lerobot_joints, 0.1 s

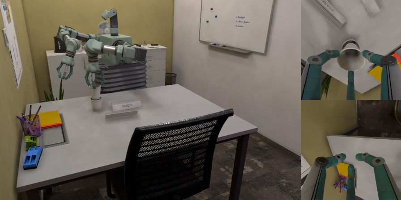R joints 109 -7 -102 93 107 -87 -12, 487 157 169, 42 11 -90, -72 64 -26, 29, tips 0 -23 146, 19 11 146, -20 12 146. L joints 127 84 -115 116 -124 123 56, 354 464 172, 0 0 -100, 39 92 0, 65, tips 0 41 147, 35 -20 146, -36 -21 147. Torso joints 259. Base. Camera 769 1891 625, -46 -81 -36, -87 50 0
{"right_j1.pos": 108.9, "right_j2.pos": -6.8, "right_j3.pos": -101.9, "right_j4.pos": 93.4, "right_j5.pos": 106.7, "right_j6.pos": -86.9, "right_j7.pos": -12.5, "right_grip.pos": 21, "right_thumb_x.pos": 0.0, "right_thumb_y.pos": -22.8, "right_thumb_z.pos": 146.4, "right_index_x.pos": 19.2, "right_index_y.pos": 11.4, "right_index_z.pos": 146.3, "right_middle_x.pos": -19.6, "right_middle_y.pos": 11.6, "right_middle_z.pos": 146.3, "left_j1.pos": 127.2, "left_j2.pos": 84.1, "left_j3.pos": -115.2, "left_j4.pos": 115.5, "left_j5.pos": -124.4, "left_j6.pos": 122.6, "left_j7.pos": 56.1, "left_grip.pos": 46, "left_thumb_x.pos": 0.0, "left_thumb_y.pos": 40.8, "left_thumb_z.pos": 146.8, "left_index_x.pos": 34.9, "left_index_y.pos": -20.0, "left_index_z.pos": 146.4, "left_middle_x.pos": -35.7, "left_middle_y.pos": -20.6, "left_middle_z.pos": 146.7, "t1.pos": 258.7, "forward.pos": 0.0, "left.pos": 0.0, "turn_left.pos": 0.0}

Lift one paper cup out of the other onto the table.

{"right_j1.pos": 108.9, "right_j2.pos": -6.9, "right_j3.pos": -101.9, "right_j4.pos": 93.3, "right_j5.pos": 106.7, "right_j6.pos": -86.9, "right_j7.pos": -12.5, "right_grip.pos": 21, "right_thumb_x.pos": 0.0, "right_thumb_y.pos": -22.7, "right_thumb_z.pos": 146.7, "right_index_x.pos": 19.4, "right_index_y.pos": 12.2, "right_index_z.pos": 146.4, "right_middle_x.pos": -19.9, "right_middle_y.pos": 11.6, "right_middle_z.pos": 146.1, "left_j1.pos": 132.4, "left_j2.pos": 84.8, "left_j3.pos": -113.6, "left_j4.pos": 112.8, "left_j5.pos": -129.0, "left_j6.pos": 133.7, "left_j7.pos": 46.5, "left_grip.pos": 35, "left_thumb_x.pos": 0.0, "left_thumb_y.pos": 36.0, "left_thumb_z.pos": 146.1, "left_index_x.pos": 30.7, "left_index_y.pos": -17.6, "left_index_z.pos": 145.8, "left_middle_x.pos": -30.4, "left_middle_y.pos": -17.1, "left_middle_z.pos": 145.8, "t1.pos": 258.7, "forward.pos": -0.1, "left.pos": 0.0, "turn_left.pos": 0.0}
